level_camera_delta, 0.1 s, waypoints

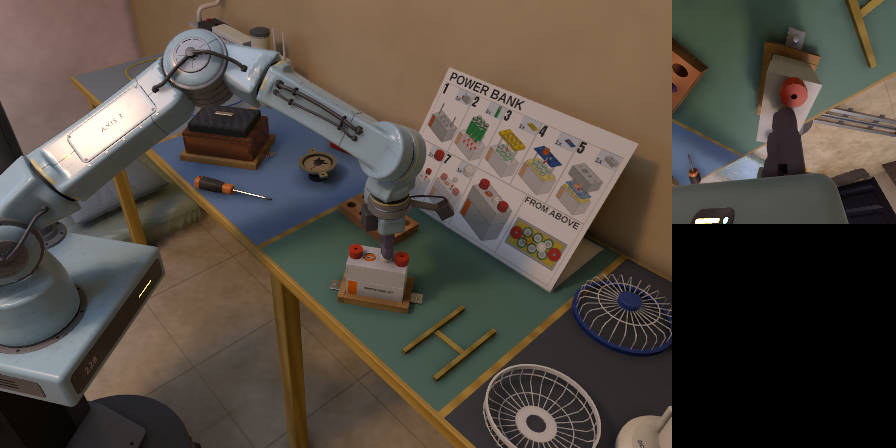R 86 616 689, 2 100 0, 22 0 -98, 0. Base. Camera 725, 0 63 78, 100 0 0

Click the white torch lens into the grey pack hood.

R500515500499501502500 B500500500
